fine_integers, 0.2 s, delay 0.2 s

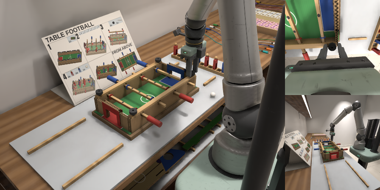R 371 -242 117, 1 0 -100, 0 -100 0, 34. Base. Camera -189 637 715, 57 -59 -57, -74 -67 -4
37105,-24196,11652,-31406,-49,-90,3412,0,0,0

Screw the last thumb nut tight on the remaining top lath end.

37129,-24187,11659,-28118,-14009,-42,3412,0,-6,1
